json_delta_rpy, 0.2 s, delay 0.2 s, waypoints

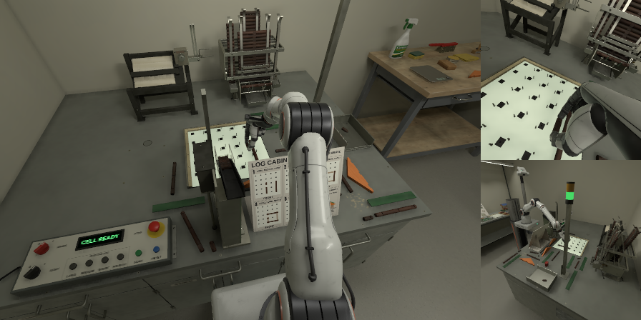R 812 -68 879, -12 26 -96, 99 2 -12, 18, tips 21 39 176, 21 93 178, 9 64 89, -14 60 80, -31 59 72. Base. Head -12 47. Camera 21 139 1642, 67 -14 -73, -21 -98 0

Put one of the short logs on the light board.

{"arm": {"position": {"x": 62.3, "y": 95.8, "z": -18.0}, "rotation": {"roll": -2.5, "pitch": -5.3, "yaw": -0.7}, "grip": 0.02, "thumb": {"thumb_x": 0.9, "thumb_y": 11.9, "thumb_z": -2.8}, "index": {"index_x": 1.7, "index_y": -10.1, "index_z": -2.7}, "middle": {"middle_x": 0.0, "middle_y": -0.5, "middle_z": 0.2}, "ring": {"ring_x": -0.6, "ring_y": -1.2, "ring_z": 1.0}, "little": {"little_x": 0.6, "little_y": 0.0, "little_z": -0.1}}, "base": {"forward": 0.0, "left": -0.2, "turn_left": 0.0}, "head": {"pan": 0.1, "tilt": -0.1}}
